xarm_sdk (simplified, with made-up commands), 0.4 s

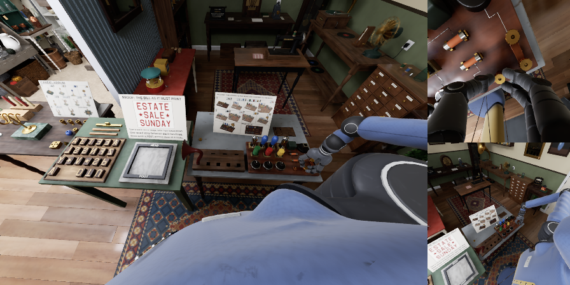R 288 -699 70, -1 1 -100, -84 -54 0, 13, tips 0 -19 176, 15 16 178, -15 16 178. Base. Head -20 54. Camera 120 -36 875, 55 -19 -81, -34 -94 -1
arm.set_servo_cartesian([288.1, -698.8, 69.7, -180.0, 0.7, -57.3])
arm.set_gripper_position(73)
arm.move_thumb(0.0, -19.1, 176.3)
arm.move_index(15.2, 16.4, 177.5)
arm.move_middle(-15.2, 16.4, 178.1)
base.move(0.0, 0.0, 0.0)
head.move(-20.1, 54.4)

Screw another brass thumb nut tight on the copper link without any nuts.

arm.set_servo_cartesian([289.5, -700.6, 70.1, -179.9, 0.3, -103.6])
arm.set_gripper_position(0)
arm.move_thumb(0.0, -12.5, 174.6)
arm.move_index(15.2, 11.6, 176.7)
arm.move_middle(-15.2, 10.8, 176.4)
